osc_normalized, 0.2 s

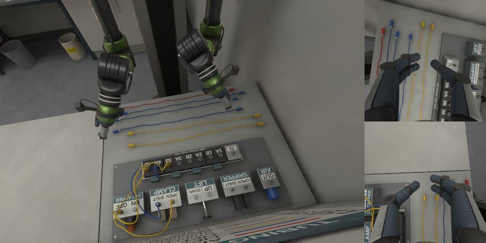R 495 -283 184, -1 -56 -83, -100 -5 5, 21, tips 0 -20 146, 12 18 146, -12 19 147. L 473 175 186, 5 48 -88, 99 6 9, 21, tips 0 20 145, 12 -18 146, -12 -19 146. Base. Camera 813 -20 707, -48 4 -87, 17 98 -5

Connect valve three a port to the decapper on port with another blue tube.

[-0.182, -0.012, -0.171, -0.163, 0.154, 0.203, 0.66, 0.000, 0.000, 0.000, 0.000, 0.000, 0.000, 0.000, 0.000, 0.000, -0.129, 0.249, -0.091, 0.203, 0.227, -0.209, 0.67, 0.000, 0.000, 0.000, 0.000, 0.000, 0.000, 0.000, 0.000, 0.000, 0.000, 0.000, 0.000]
